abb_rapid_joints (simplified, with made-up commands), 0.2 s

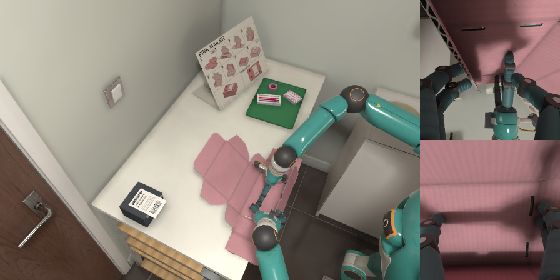R joints 115 42 -103 87 -87 62 -21, 557 -67 817, 14 -1 -99, 1 -100 1, 126, tips 0 -76 145, 12 74 147, -12 75 146. L joints 66 55 -43 103 -88 58 44, 511 48 863, 10 -71 -69, 99 -1 16, 59, tips 0 38 146, 12 -42 147, -12 -33 146. Torso joints 421. Base. Camera 487 572 1880, 28 -55 -78, -89 -45 0
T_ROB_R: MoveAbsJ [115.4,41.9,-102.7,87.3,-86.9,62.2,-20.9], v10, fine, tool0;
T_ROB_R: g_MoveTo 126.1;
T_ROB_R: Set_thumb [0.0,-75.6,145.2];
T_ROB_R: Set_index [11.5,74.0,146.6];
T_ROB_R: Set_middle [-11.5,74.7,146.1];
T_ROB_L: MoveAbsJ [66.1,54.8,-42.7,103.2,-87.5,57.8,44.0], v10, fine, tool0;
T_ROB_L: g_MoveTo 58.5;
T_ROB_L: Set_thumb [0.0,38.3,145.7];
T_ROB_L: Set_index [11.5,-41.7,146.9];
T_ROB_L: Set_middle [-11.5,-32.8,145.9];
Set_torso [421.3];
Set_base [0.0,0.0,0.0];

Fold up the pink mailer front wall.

T_ROB_R: MoveAbsJ [114.7,41.5,-103.0,87.4,-87.2,61.7,-21.0], v40, fine, tool0;
T_ROB_R: g_MoveTo 117.8;
T_ROB_R: Set_thumb [0.0,-74.5,145.9];
T_ROB_R: Set_index [11.5,74.2,146.2];
T_ROB_R: Set_middle [-11.5,64.1,149.5];
T_ROB_L: MoveAbsJ [66.7,53.0,-42.3,98.5,-84.5,58.7,40.6], v100, fine, tool0;
T_ROB_L: g_MoveTo 43.5;
T_ROB_L: Set_thumb [0.0,38.5,145.7];
T_ROB_L: Set_index [11.5,-31.2,146.4];
T_ROB_L: Set_middle [-11.5,-32.9,146.0];
